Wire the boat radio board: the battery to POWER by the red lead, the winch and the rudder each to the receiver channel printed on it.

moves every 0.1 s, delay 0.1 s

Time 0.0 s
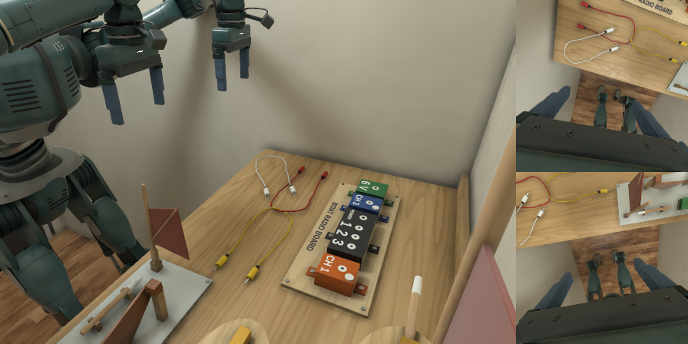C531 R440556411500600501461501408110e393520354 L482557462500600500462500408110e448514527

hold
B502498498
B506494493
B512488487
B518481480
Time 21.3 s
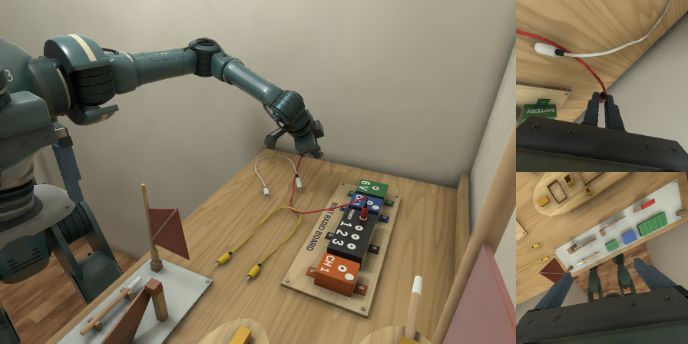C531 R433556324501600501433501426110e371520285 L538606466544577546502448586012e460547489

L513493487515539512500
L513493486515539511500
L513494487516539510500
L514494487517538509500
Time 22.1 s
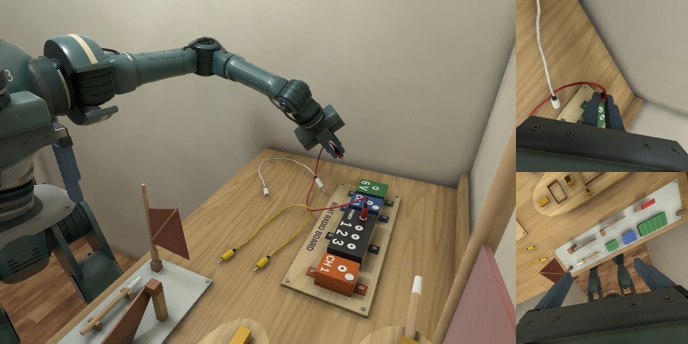C531 R433556324501600501433501426110e371520285 L551601455559577523580440498012e461546489

L514495487520538503500
L513496487521537502500
L514496486522537500500
L514496486522537498500
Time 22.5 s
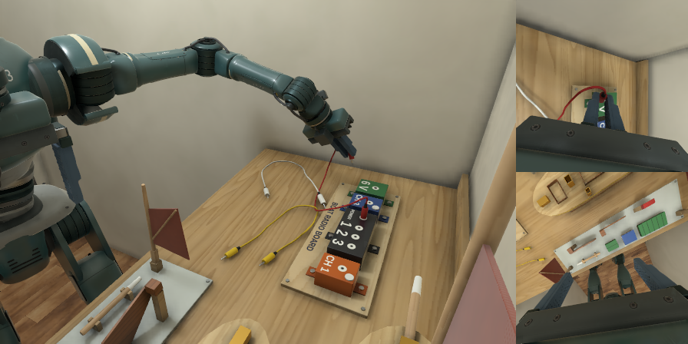C531 R433556324501600501433501426110e371520285 L557599449565575511564454439012e462546487

L514497486523536497500
L514498485523536496500
L517502484521533496500
Re500501500 L520509481518527496500e514499484
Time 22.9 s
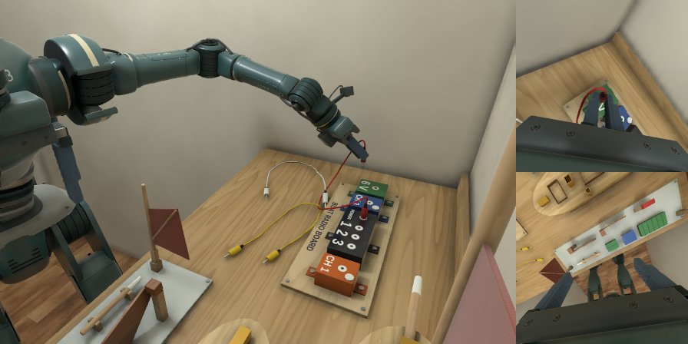C531 R433556324501600501433501426110e371520285 L563598443570572499518481403012e464547485

L518514482513518496500
L512513489507509497500
L503513496
L500507499
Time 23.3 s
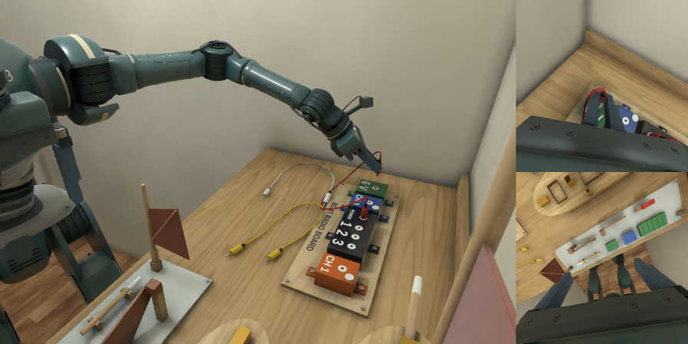C531 R433556324501600501433501426110e371520285 L571602436572569493490500401012e469547479

hold
hold
hold
L500503500
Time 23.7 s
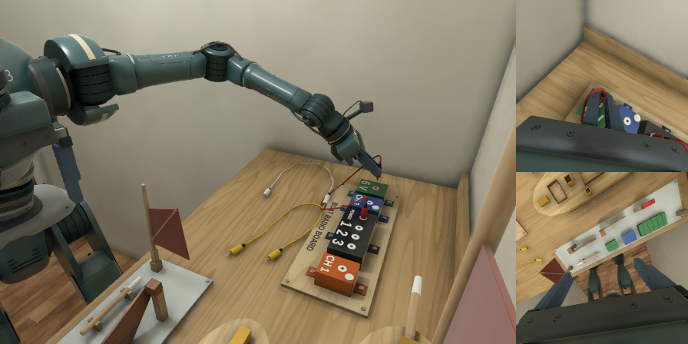C531 R433556324501600501433501426110e371520285 L571604436572569493490500401012e470547478

L499507500
L499510500
L499510500
L500508500
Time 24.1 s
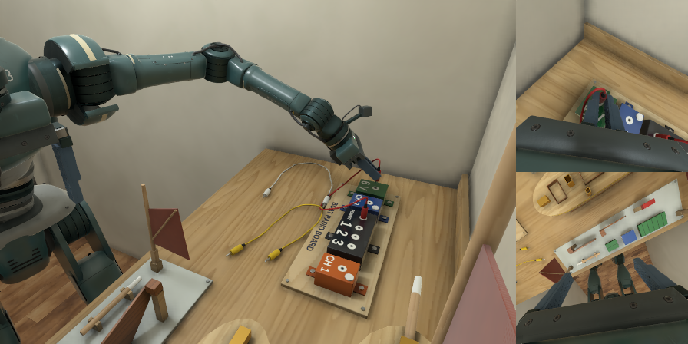C531 R433556324501600501433501426110e371520285 L570607436572569493490500401012e470548478

L500507499
L500507500
L500507500
L500507500
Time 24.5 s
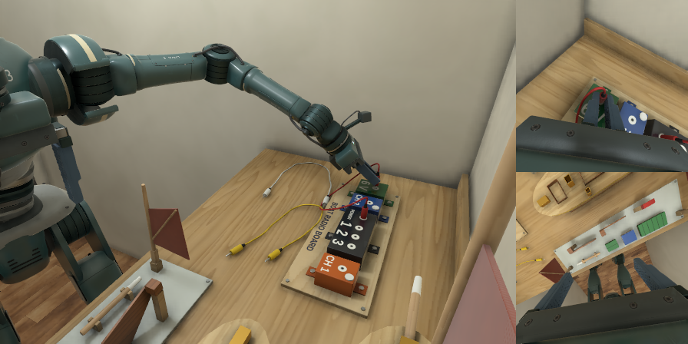C531 R433556324501600501433501426110e371520285 L570610436572569493490500401012e471548477

L500509500500500501500
hold
L499507500
hold
hold
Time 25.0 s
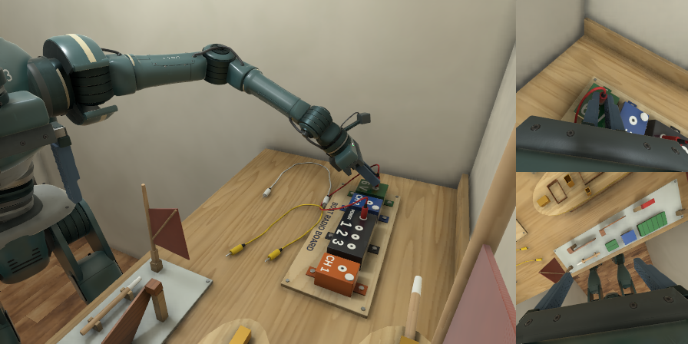C531 R433556324501600501433501426110e371520285 L571611436573568492490500401012e471549477

L499511501
L499514501
L498517502
L498520503
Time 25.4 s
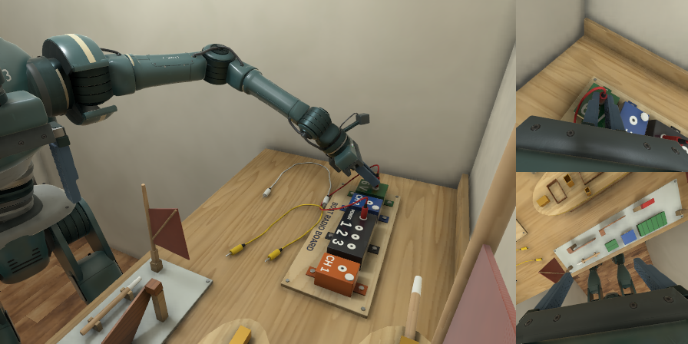C531 R433556324501600501433501426110e371520285 L570611436573567492490499401012e471549477

hold
L498516503
hold
hold
L499510502
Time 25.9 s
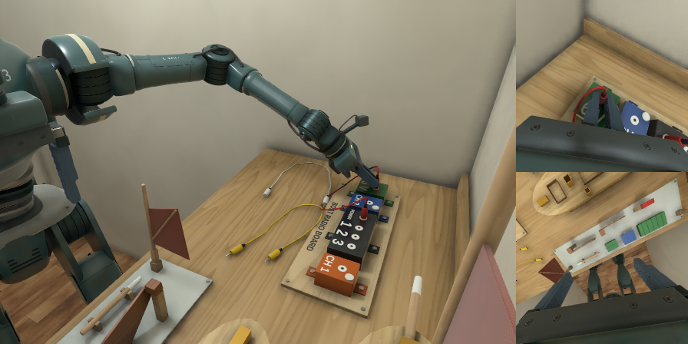C531 R433556324501600501433501426110e371520285 L571612436574567492489499401012e471549477

L500505501
L500501500
L501497500
L501496500
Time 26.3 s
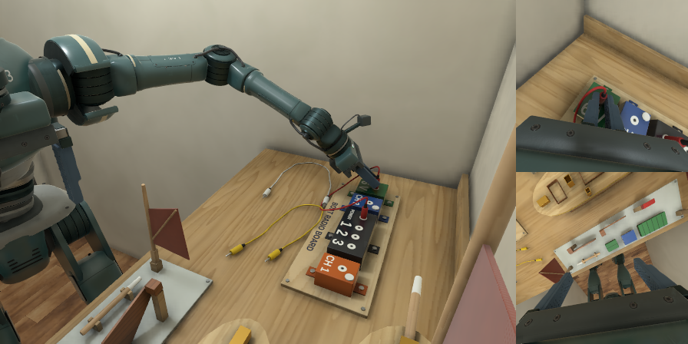C531 R433557324501600501433501426110e371520285 L571612436572569493490500401012e471549477

L501495500
hold
hold
L501497499500500499510
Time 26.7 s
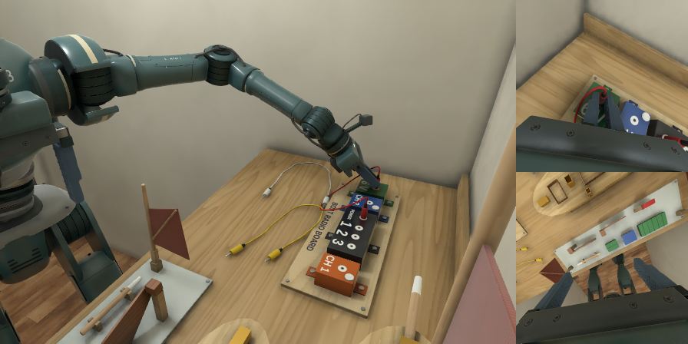C531 R433556324501600501433501426110e371520285 L571612436571570493490500401012e471549476

L501498499
L500501500500500499500
hold
hold
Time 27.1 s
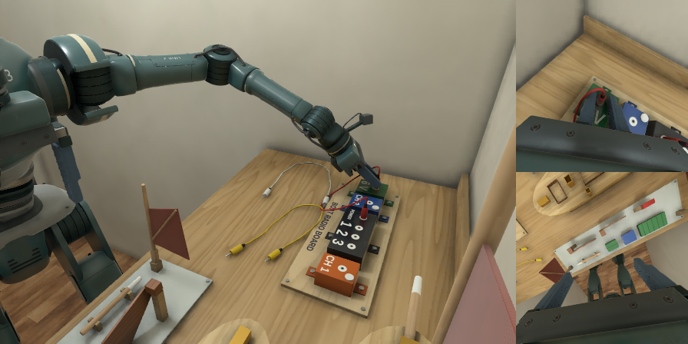C531 R433556324501600501433501426110e371520285 L571612435571570493490500401022e471549476

hold
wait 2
L498499500
L496496501
L489490504
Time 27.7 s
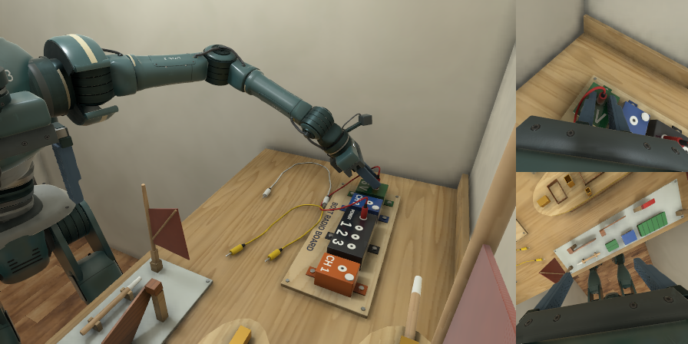C531 R433556324501600501433501426110e371520285 L570612435571570493490500401022e471549476

L482485507499499501500
L478486511493492507500
L478489513486485513500
L482495513484480518500
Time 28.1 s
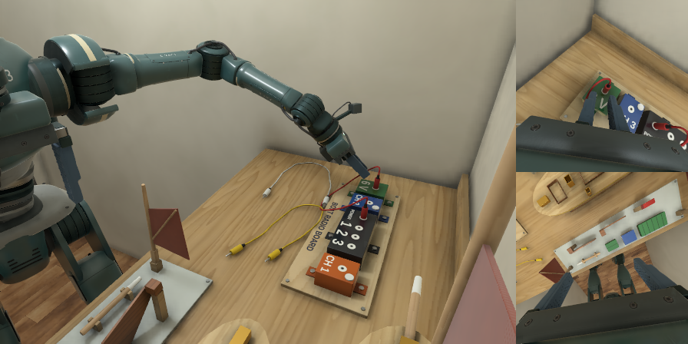C531 R433556324501600501433501426110e371520285 L562606439567574493498492400022e466547483

L486498511483476520500
L488501510484474520500
L488503511486473520500
L489505512488472520500
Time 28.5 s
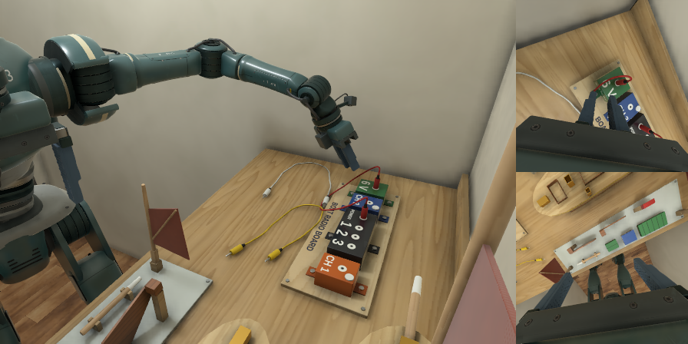C531 R433556324501600501433501426110e371520285 L556606444546588493539473412022e465547484

L489507511490472520500
L489508511492471520500
L490509510494470520500
L491512510497470519500
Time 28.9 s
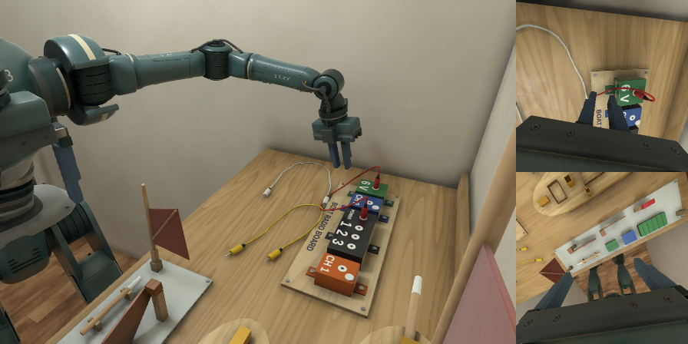C531 R433556324501600501433501426110e371520285 L551608449521598494579479442022e469547479

L491513509499471518500e515500478
L492515507500479513500
L494515505500489507500
L496511504500495503500
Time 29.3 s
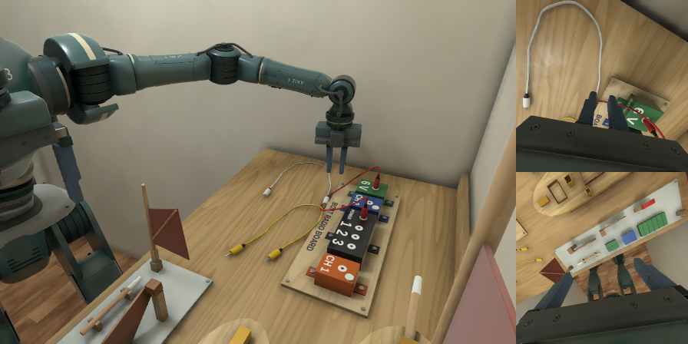C531 R433556324501600501433501426110e371520285 L547614452500600495597499475022e475547471

L499505502
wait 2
L500500500
hold
L500500500500501500493
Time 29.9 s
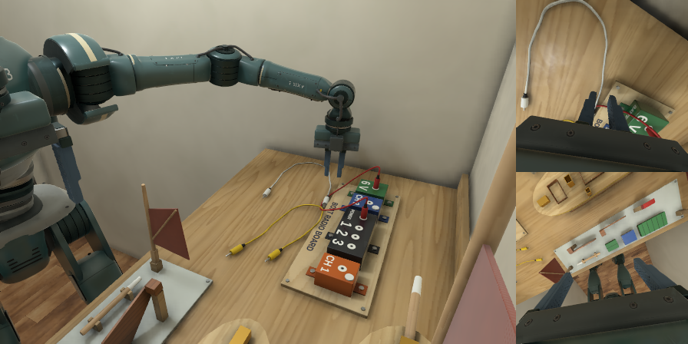C531 R433556324501600501433501426110e371520285 L547616453499600495597500478022e475548470

L499503501
L499508502501501500500
L499515504503503499500
L499519503504504499500
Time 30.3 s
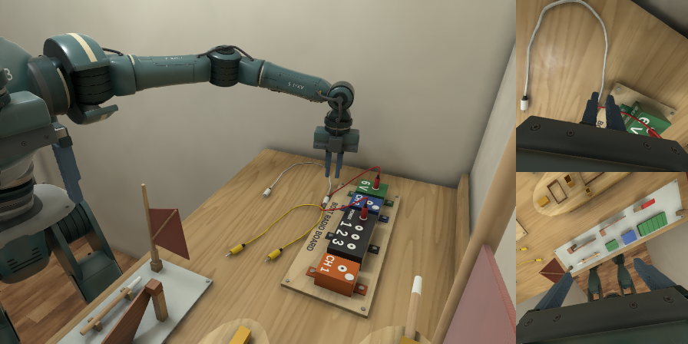C531 R433556324501600501433501426110e371520285 L546618453499600496597500477015e475549470

L499519502503503499500
L500516501
L500510500
L500504500
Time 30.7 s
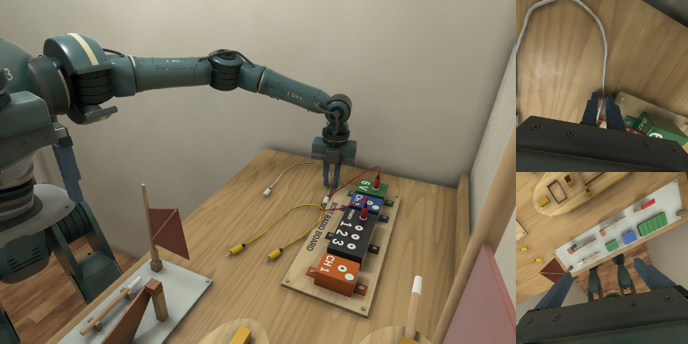C531 R433556324501600501433501426110e371520285 L546626454500600500596500472015e475551469

hold
L500502500
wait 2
L500502500500500500486
hold
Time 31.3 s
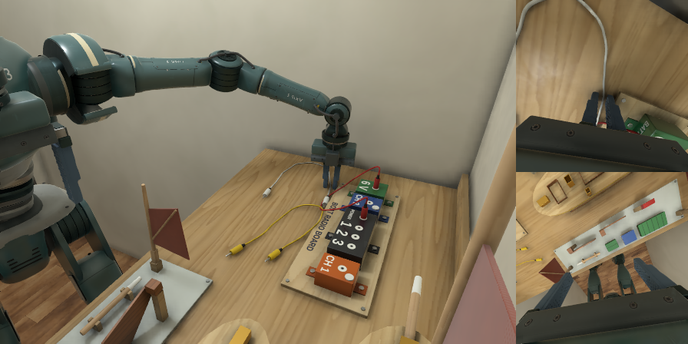C531 R433556324501600501433501426110e371520285 L546627454500600500596500472014e476551469

hold
hold
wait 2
L502501500
L502499500
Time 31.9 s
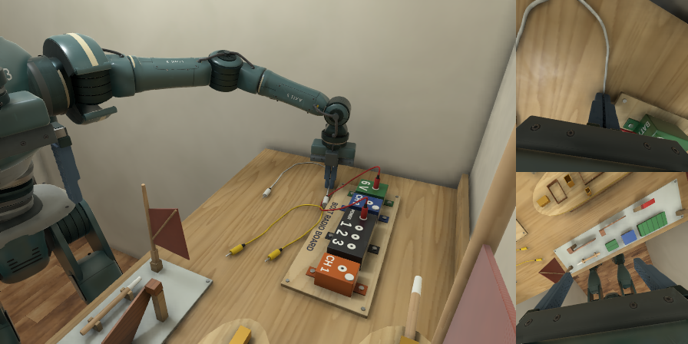C531 R433556324501600501433501426110e371520285 L546627454500600500596500473002e476551469

L501493501
L499482503
L495474506500501500500
L490471510500502500500
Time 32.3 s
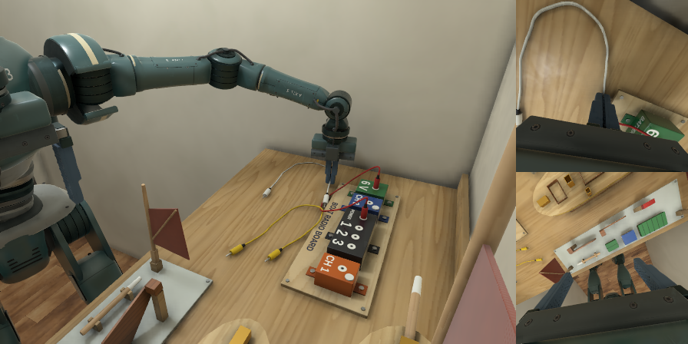C531 R433556324501600501433501426110e371520285 L546621455500600500596500472002e475550471

L483475512500503500500
L476484514500503500500
L472497513500503501500
L471509512500503501500
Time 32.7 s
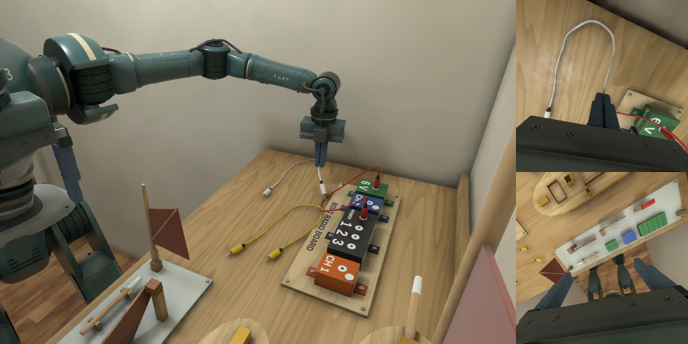C531 R433556324501600501433501426110e371520285 L537613461501600500595499468002e468547481

L474518509500503500500
L477524506500502500500e485502513
L481524503500502501500e490503508
L488518501e495502504
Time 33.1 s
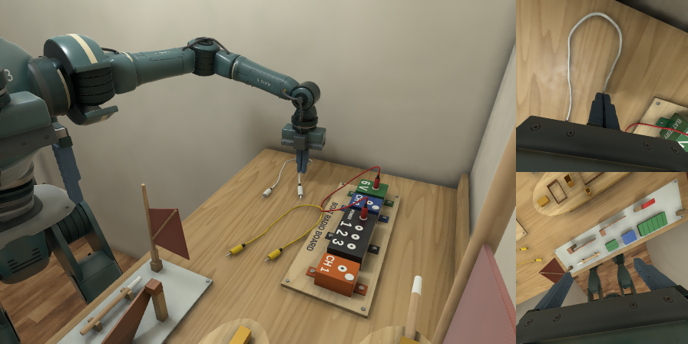C531 R433557324501600501433501426110e371520285 L526621464500600500593500465002e459546490

L493512501500500500500e498500501
L497506501e499500500
L500502500e500500499
Le500500499
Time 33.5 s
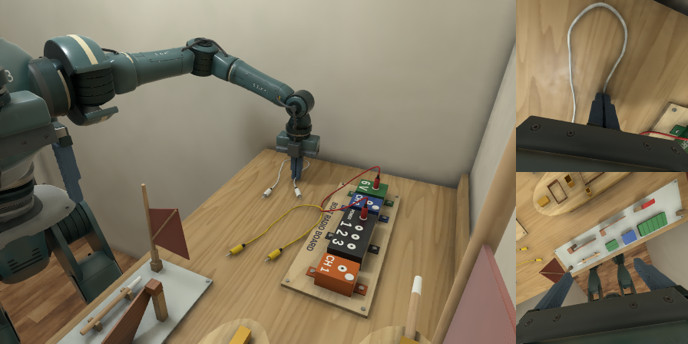C531 R433556324501600501433501426110e371520285 L523626464500600500593500464002e458547491

hold
L500500500
hold
hold
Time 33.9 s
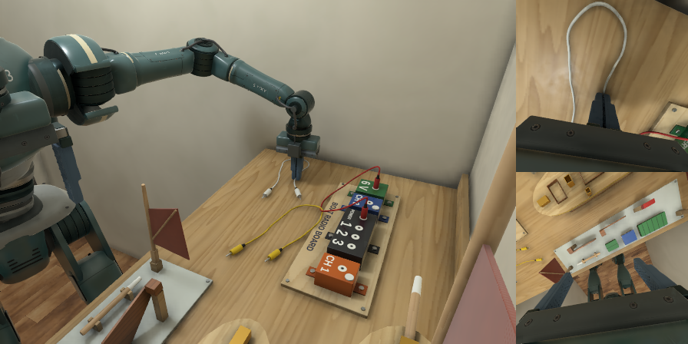C531 R433556324501600501433501426110e371520285 L523626464500600500593500464002e458547491

hold
L500500500500500500516
hold
hold
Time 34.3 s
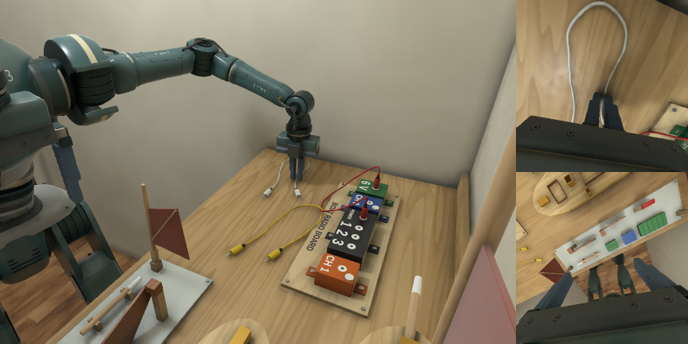C531 R433556324501600501433501426110e371520285 L523626464500600500593500464014e458547491

hold
hold
hold
L499496498500500500514
L497490495
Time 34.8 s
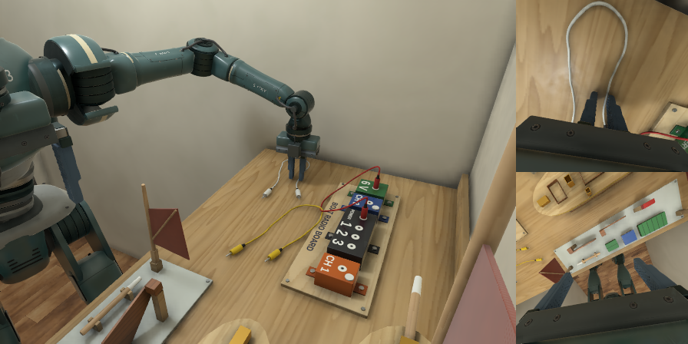C531 R433556324501600501433501426110e371520285 L523626464500600500593500464018e458547491

L494480486497502503500
L490471477495504505500
L485468467492506508500
L482471462489508510500
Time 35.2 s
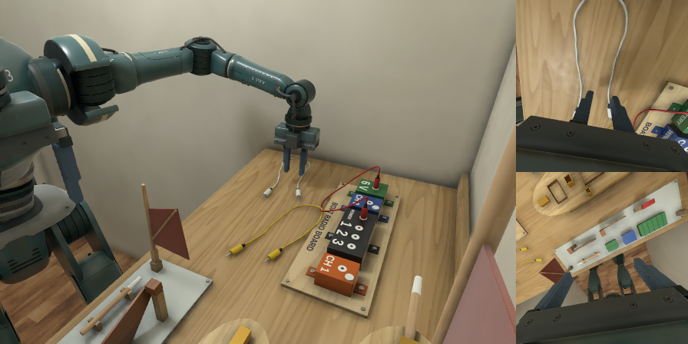C531 R433556324501600501433501426110e371520285 L520616456495600495592502460032e457547492

L480478456488509511500
L479485453487509511500
L478491451486509511500
L478496451486509510500
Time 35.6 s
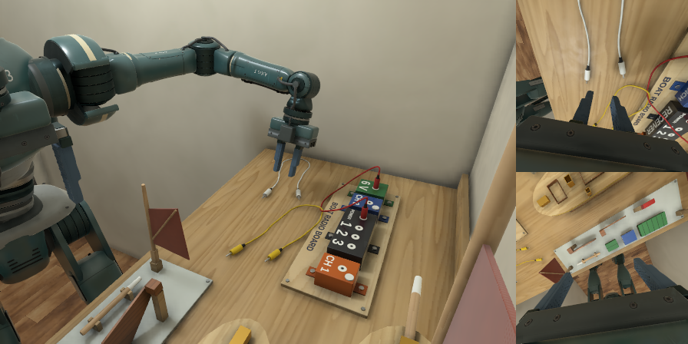C531 R433556324501600501433501426110e371520285 L512607436478595478585507447032e460546489

L478499451486508509500
L478500451486508509500
L478502451485507509500
Re500500500 L478505452485507509500e514500483
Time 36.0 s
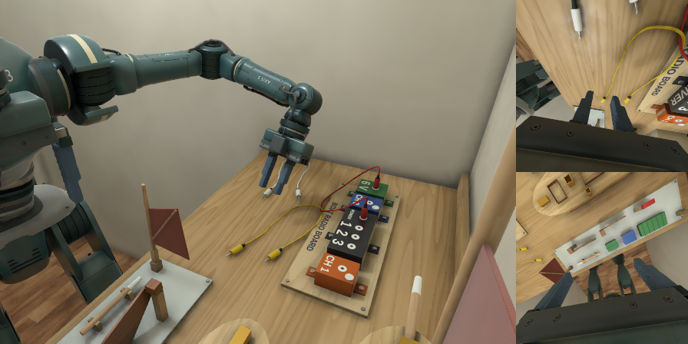C531 R433556324501600501433501426110e371520285 L502606415462584463576506435032e466547483

L478512456487506507500
L482517461489504505500
L486520474494502503500
L492518487
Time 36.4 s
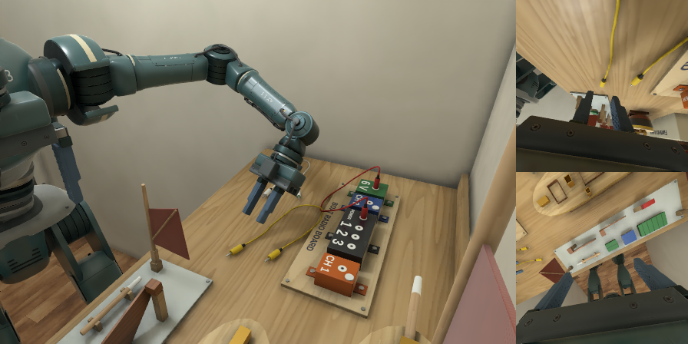C531 R433556324501600501433501426110e371520285 L494612396451572452570501429032e472548475

L496511496499500500500
L499505498
hold
hold
